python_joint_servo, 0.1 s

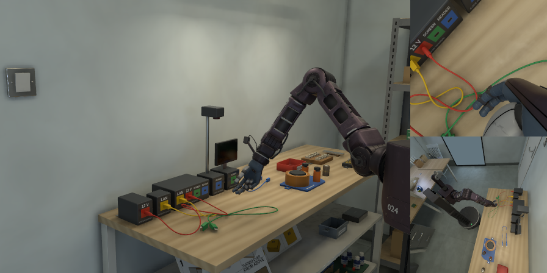R joints -2 138 -64 114 -129 -16 29, 322 -521 123, 87 24 -44, -29 -48 -83, 40, tips 13 16 105, 20 69 105, 5 68 105, -8 34 56, -18 33 50. Torso joints 572. Base. Camera 1004 676 574, -41 -89 -20, -91 42 1
arm.servo_j([-0.032, 2.400, -1.115, 1.983, -2.255, -0.277, 0.506])
arm.gripper.move(0.040)
arm.move_thumb(0.013, 0.016, 0.105)
arm.move_index(0.020, 0.069, 0.105)
arm.move_middle(0.005, 0.068, 0.105)
arm.move_ring(-0.008, 0.034, 0.056)
arm.move_little(-0.018, 0.033, 0.050)
torso.move(0.572)
base.move(0.000, 0.000, 0.000)

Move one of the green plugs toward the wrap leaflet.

arm.servo_j([-0.009, 2.346, -1.033, 1.967, -2.349, -0.151, 0.328])
arm.gripper.move(0.025)
arm.move_thumb(0.013, 0.019, 0.105)
arm.move_index(0.020, 0.057, 0.105)
arm.move_middle(0.005, 0.057, 0.105)
arm.move_ring(-0.008, 0.034, 0.055)
arm.move_little(-0.018, 0.033, 0.049)
